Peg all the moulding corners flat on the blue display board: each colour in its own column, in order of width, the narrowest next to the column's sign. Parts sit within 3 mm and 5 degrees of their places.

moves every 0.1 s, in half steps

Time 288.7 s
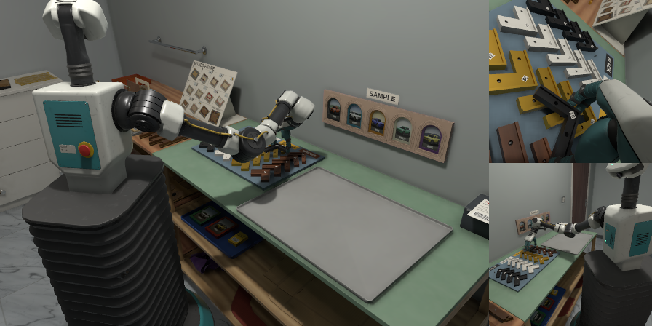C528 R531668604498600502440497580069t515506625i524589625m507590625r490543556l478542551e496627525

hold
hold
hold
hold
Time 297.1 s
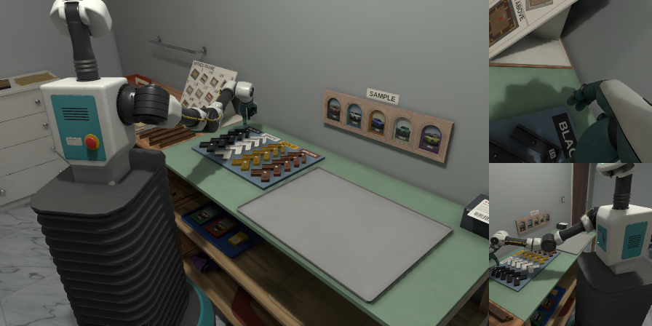C528 R495668679500600504511496599083t516498624i524595625m506596625r490540566l478539560e456626583

R468486536510500497500
R470494532508500499500
R481500518
R491502508
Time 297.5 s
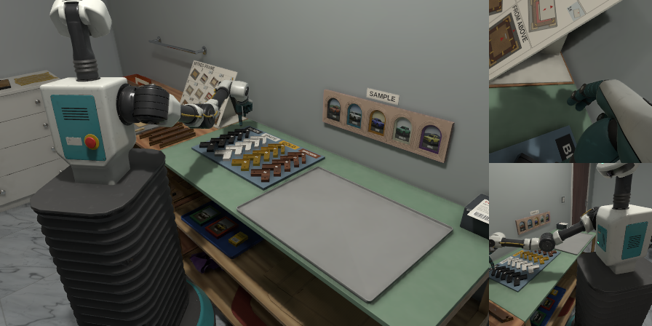C528 R491667685501600508511492599083t516498624i524595625m506596625r490540566l478539560e453622586

R497504498
hold
hold
R498508496
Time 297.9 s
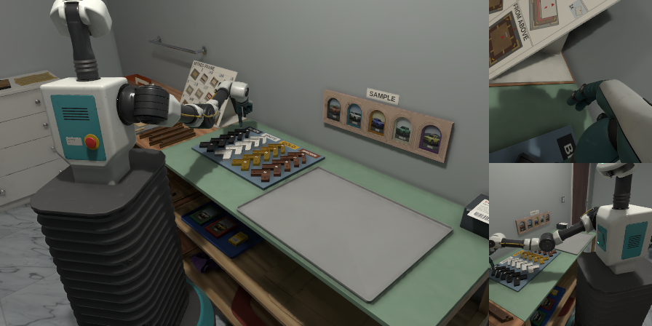C528 R491668685501600508511492599083t516498624i524595625m506596625r490540566l478539560e453622586

R498518496
R499516494503500500500
R499506494
R499510494
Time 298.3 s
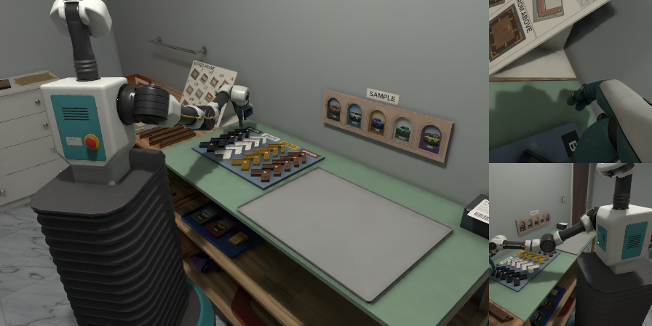C528 R491672685501600510511490599083t516498624i524595625m506596625r490540566l478539560e453624585

R497514498
R497516498
R497514498
R497518498
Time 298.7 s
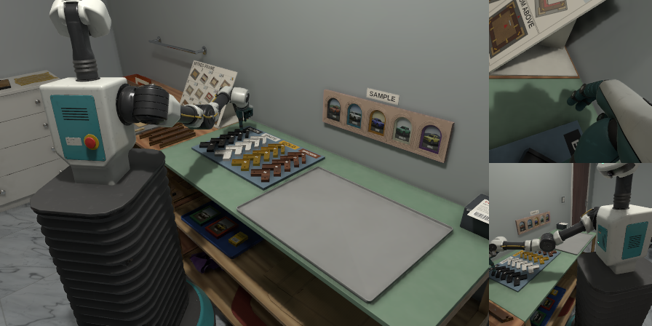C528 R491674685501600510511490599084t515497624i524595625m506596625r490540566l478539560e453623586

R495520496
R496520495t500502501
hold
hold
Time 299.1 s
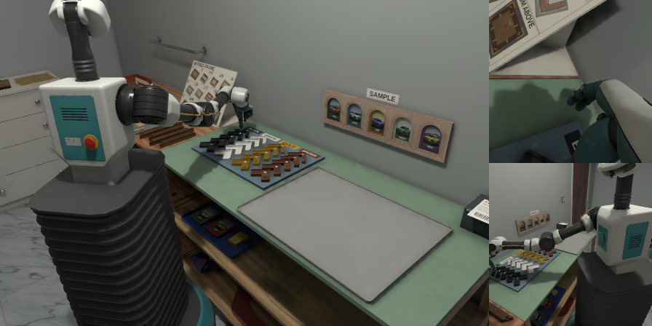C528 R491674685501600509511491599084t515497624i524595625m506596625r490540566l478539560e453621587

Rt500503501
hold
R498512493
R498498493t500503500
R500486490
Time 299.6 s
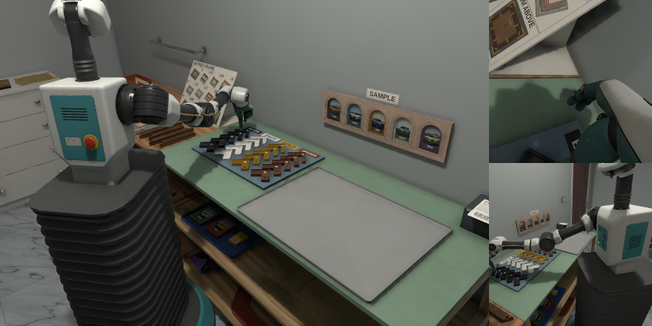C528 R491674685501600508511492599082t515498625i524595625m506596625r490540566l478539560e453622587

R508480483
R519480472
R531488456t500498500
R530500458500500500500
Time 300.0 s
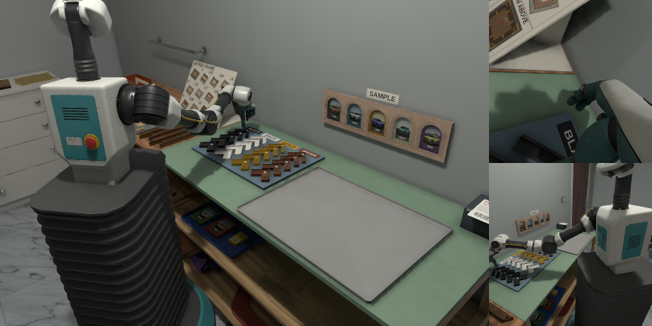C528 R495671680501600510511490599081t515499625i524595625m506596625r490540566l478539560e455629581

R514514475
R500518493
R496518499
R497520498
